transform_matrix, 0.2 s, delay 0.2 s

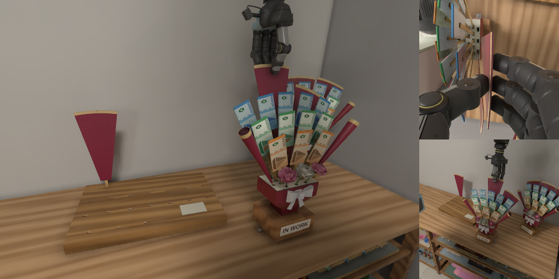R 719 -279 474, -15 2 -99, 98 -13 -16, 0, tips 0 -10 176, 30 9 178, 0 9 178, -30 10 178. Base. Camera 188 232 490, 82 -47 -33, -49 -87 3
matrix: 0.128 0.980 -0.154 0.719 0.992 -0.126 0.020 -0.279 0.000 -0.156 -0.988 0.474; gripper: 0.000; thumb: 0.000 -0.010 0.176; index: 0.030 0.009 0.178; middle: 0.000 0.009 0.178; ring: -0.030 0.010 0.178
base: 0.000 0.000 0.000

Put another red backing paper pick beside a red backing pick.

matrix: 0.127 0.978 -0.163 0.713 0.992 -0.125 0.019 -0.285 -0.002 -0.164 -0.986 0.469; thumb: 0.000 0.005 0.168; index: 0.030 0.001 0.175; middle: 0.000 -0.001 0.175; ring: -0.030 0.003 0.175
